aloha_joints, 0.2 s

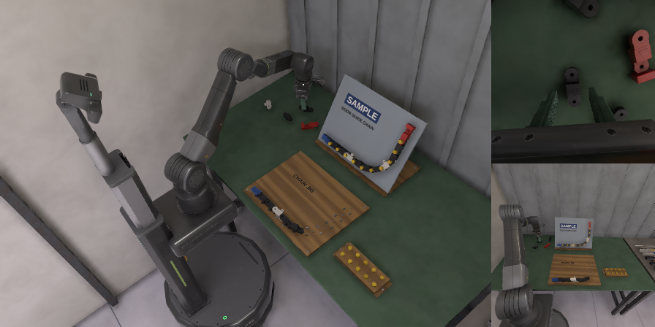R joints -14 61 51 0 68 68, 725 97 45, 0 0 -100, -81 -58 0, 46. Torso joints 481. Base. Camera -204 -1047 1393, 29 59 -76, 80 -59 -15
[-0.242, 1.069, 0.892, 0.001, 1.180, 1.189, 0.42, 0.481, 0.000, 0.000, 0.000]

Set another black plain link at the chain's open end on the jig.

[-0.241, 1.073, 0.892, 0.001, 1.175, 1.189, 0.42, 0.481, 0.000, 0.000, 0.000]
